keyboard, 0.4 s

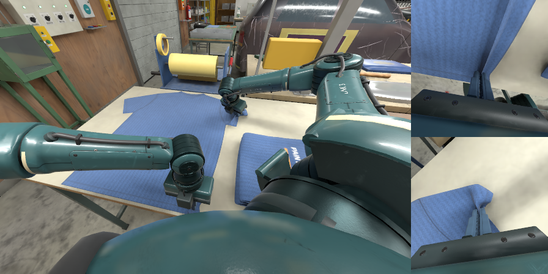R 163 412 583, 38 84 38, 71 0 -70, 4. L -40 414 142, -2 100 -9, 98 0 -22, 4. Base. Head -38 45. Camera 1249, 0 71 71, 100 0 0

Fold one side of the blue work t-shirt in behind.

R> a3 r22 w1 k2 q1 l1 z2 L> a2 r8 l1 x4
